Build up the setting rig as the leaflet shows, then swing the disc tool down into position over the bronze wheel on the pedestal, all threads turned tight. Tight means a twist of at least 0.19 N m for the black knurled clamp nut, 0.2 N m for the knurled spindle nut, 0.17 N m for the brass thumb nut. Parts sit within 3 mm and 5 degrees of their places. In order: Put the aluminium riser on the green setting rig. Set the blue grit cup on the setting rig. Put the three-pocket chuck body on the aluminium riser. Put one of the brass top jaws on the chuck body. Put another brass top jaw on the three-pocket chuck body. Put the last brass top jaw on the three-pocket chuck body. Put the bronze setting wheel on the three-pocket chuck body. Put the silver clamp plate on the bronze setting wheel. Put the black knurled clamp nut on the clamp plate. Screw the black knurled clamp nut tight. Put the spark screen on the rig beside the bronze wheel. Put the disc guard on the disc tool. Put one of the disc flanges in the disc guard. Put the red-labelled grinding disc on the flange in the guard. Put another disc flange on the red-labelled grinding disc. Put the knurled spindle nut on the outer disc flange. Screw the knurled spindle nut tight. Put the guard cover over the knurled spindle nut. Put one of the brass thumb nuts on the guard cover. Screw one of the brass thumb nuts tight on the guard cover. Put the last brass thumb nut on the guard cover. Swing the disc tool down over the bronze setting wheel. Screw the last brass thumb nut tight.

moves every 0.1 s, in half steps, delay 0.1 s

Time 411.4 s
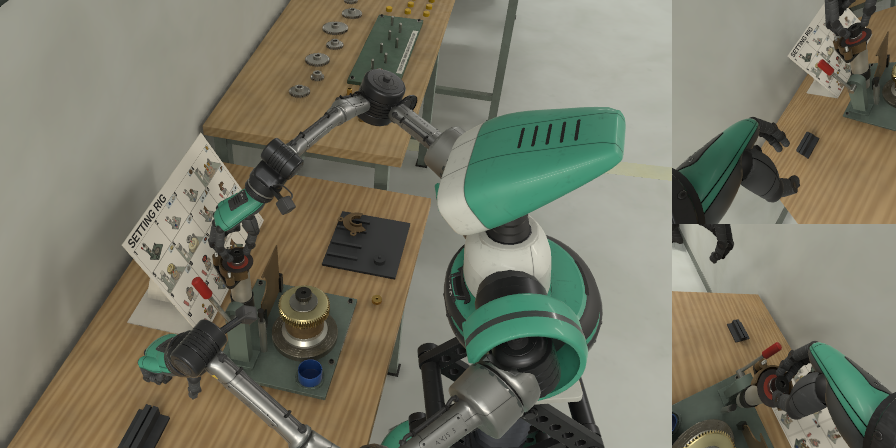C541 R450747511501600500402501481019t515530624i524565625m506565625r490540558l479540553e521706587 L436747431500600499572499431045t515483624i523423625m506423625r490460566l479461560e516742386

R500498500502628499500r499501499l500501499
R500498500502626499500t501511497e449474393
R500498500504596500500t500505499i500497499m500497499r500501500
R500496500504550500500t499500500i500501500m500501500r501499500l500499501
R501498502502484499500t500499500
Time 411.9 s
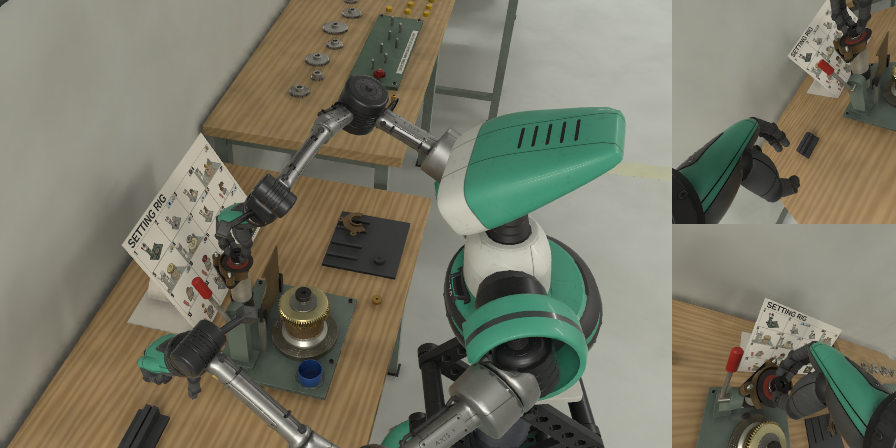C541 R449747511499600500432500573020t515530624i524565625m506565625r490542557l478542551e510698566 L435747431500600499572499431045t515483624i523423625m506423625r490460566l479461560e516742386

R502498503500422500500t501499500i500502500m500502500e529508567
R502498503500386500500t501498500i500502500m500502500
R504498502500374500500i500502500e551528598
R503500501500374500500i500501500
R500500500498376501500t500499500r500499502l500500502e541542569
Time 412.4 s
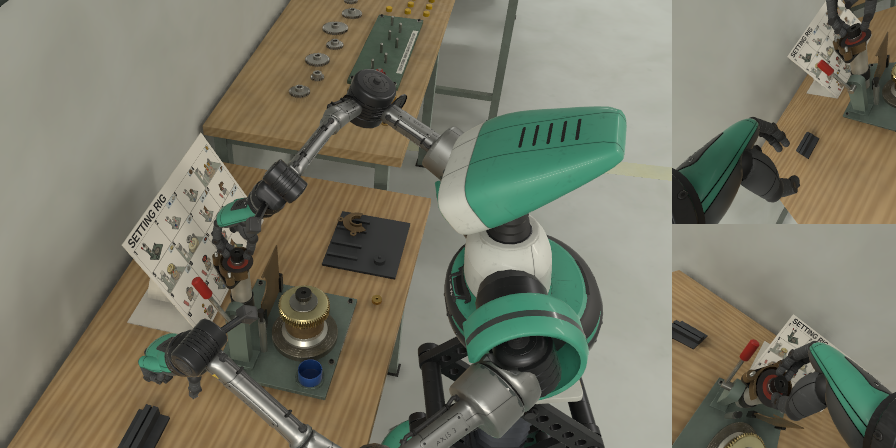C541 R450747511501600501402500522026t515527624i524568625m506568625r491540557l478541552e516701579 L436747431500600499572499431045t515483624i523423625m506423625r490460566l479461560e517742386

R500500500498380501500
R499498503498386501500
R499498503498388501500t500499500r500500502l500500502
R498498501498390501500i500501500r499501504
R498500501497388499500t500502500i500498500m500497500r499501507l501498505
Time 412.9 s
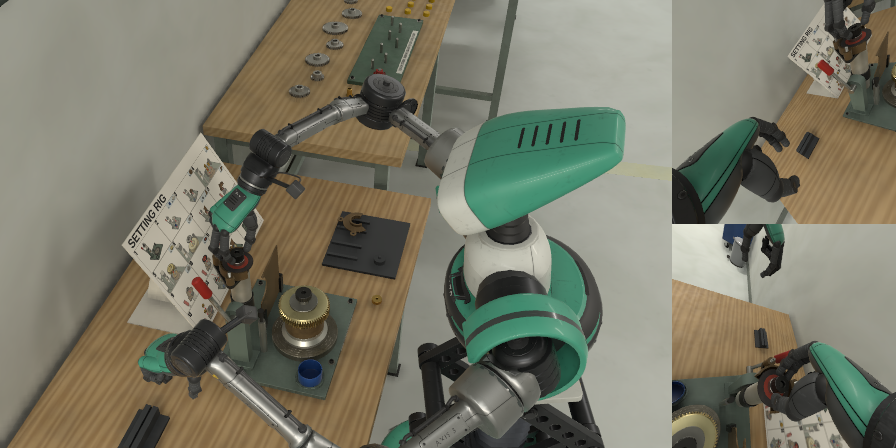C541 R450747511500600502430501428027t515526624i524568625m506569625r491539559l478541555e522711590 L436747431500600499572499431045t515483624i523423625m506423625r490460566l479461560e516742386

R497500499497382499500t500504500i500496500m500495500
R499500498497384499500t500504500m500495500l501499503
R501500497499418498500t500504500i500501500m500500499
R502498499500460500500t500502499i499500500m500498499
Rt500509497i499497499m500496498r500500498l500500498
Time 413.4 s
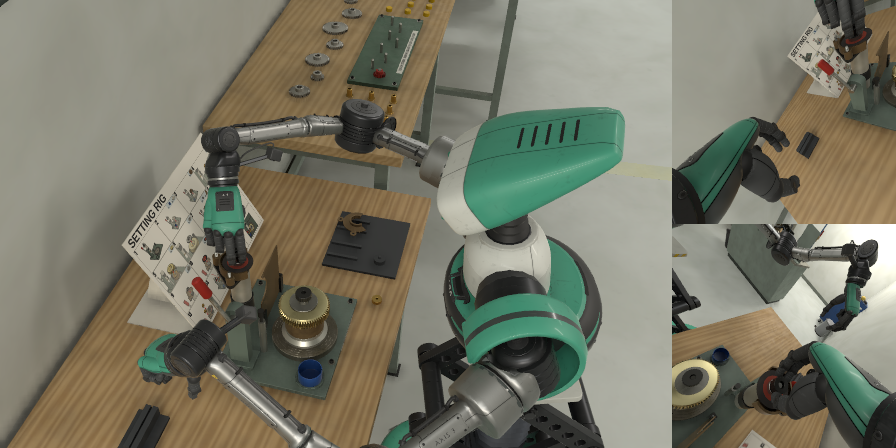C541 R449747511500600501518501402023t515528625i524566625m506566625r490540566l479539560e510718576 L435747431500600499572499431045t515483624i523423625m506423625r490460566l479461560e516742386

Rt501513496i499493498m500493497r500500497
Rt501513497l501500497
Rm500493498r500500497
Rr500500497l501501497
Rt501508498i499498500m500495499
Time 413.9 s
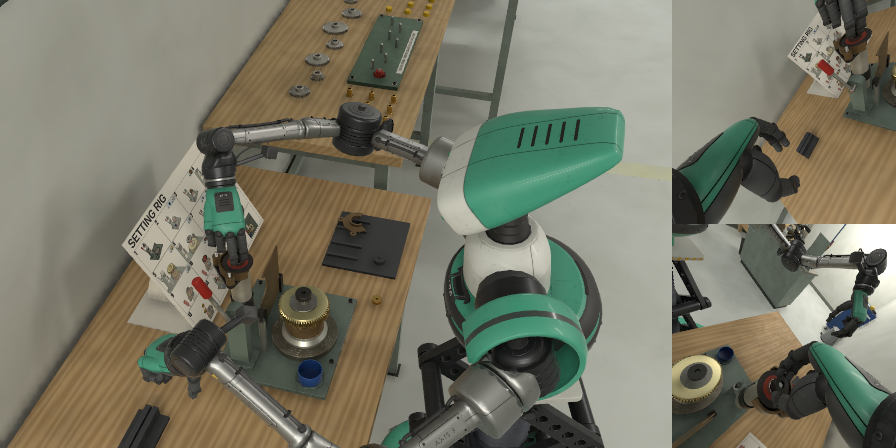C541 R449747511499600501520501402020t515529624i524564625m506565625r490540562l479539556e510718576 L435747431500600499572499431045t515483624i523423625m506423625r490460566l479461560e516742386

Rr500500497l500500498
Rl500500498
R502498499i500497499r500501497l500500498
hold
Rr500501498l500501498
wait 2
